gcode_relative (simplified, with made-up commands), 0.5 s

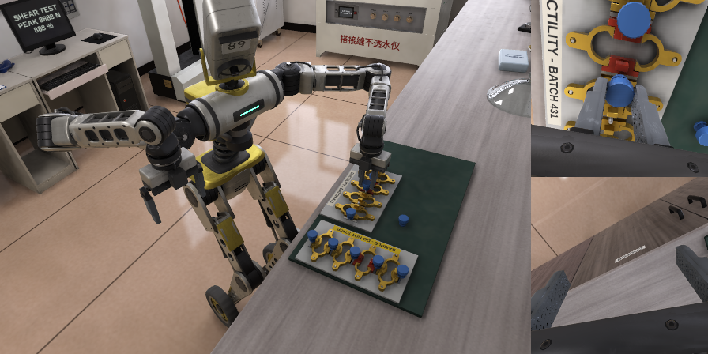R 292 -362 297, 0 0 -100, 0 100 0, 110. L 407 208 73, -1 0 -100, 97 23 -1, 26. Base. Camera 934 -608 881, -61 48 -63, 66 74 -8

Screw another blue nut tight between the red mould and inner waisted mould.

T2 G91 G1 X-0.1 Y1.0 Z-9.7 A0.0 B0.0 C0.0 S0.1
